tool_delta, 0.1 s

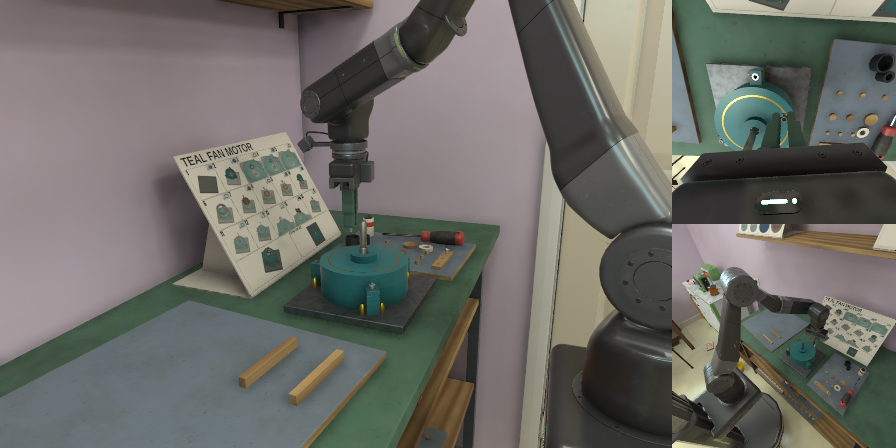R 21 269 944, 1 100 1, 29 -1 96, 10. Base. Camera 403, -1 28 96, 100 3 0

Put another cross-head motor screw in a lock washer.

R537469503501500511490 B500500500
